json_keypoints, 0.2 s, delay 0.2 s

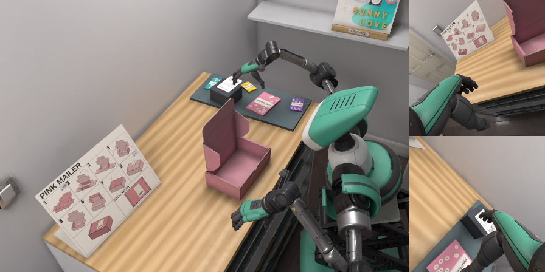R 526 -392 1010, 0 0 -100, 98 -20 0, 96, tips 15 -21 118, 21 115 119, 4 116 120, -13 117 116, -28 112 96. L 443 366 1017, 0 0 -100, -100 8 0, 77, tips 15 -1 125, 21 -93 126, 4 -93 125, -12 -93 121, -28 -95 107. Base. Camera 368 1155 2173, 18 -70 -69, -98 -17 -8
{"right": {"points": [525.8, -392.0, 1129.8, 468.9, -380.6, 1009.9, 582.4, -404.1, 1009.8], "thumb": [15.1, -21.4, 117.6], "index": [21.3, 115.0, 118.7], "middle": [3.8, 115.7, 120.0], "ring": [-12.9, 116.6, 115.7], "little": [-27.5, 112.3, 96.5]}, "left": {"points": [442.0, 365.6, 1137.3, 394.1, 369.8, 1017.1, 491.0, 362.1, 1017.5], "thumb": [15.3, -1.0, 124.6], "index": [21.3, -93.0, 125.7], "middle": [3.9, -93.5, 125.4], "ring": [-12.2, -93.5, 121.4], "little": [-27.7, -94.5, 107.2]}, "base": [0.0, 0.0, 0.000]}

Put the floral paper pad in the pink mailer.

{"right": {"points": [490.8, -394.2, 1099.6, 436.3, -374.0, 979.7, 544.7, -415.2, 979.6], "thumb": [15.1, -21.6, 117.5], "index": [21.2, 115.1, 118.5], "middle": [3.9, 116.0, 119.7], "ring": [-12.8, 116.1, 116.4], "little": [-27.9, 112.7, 96.3]}, "left": {"points": [442.1, 366.1, 1137.0, 394.1, 370.2, 1016.8, 491.1, 362.5, 1017.2], "thumb": [15.5, -1.2, 124.6], "index": [20.6, -92.0, 126.0], "ring": [-12.1, -93.3, 121.4], "little": [-27.7, -94.8, 107.4]}, "base": [0.0, 0.2, 0.000]}
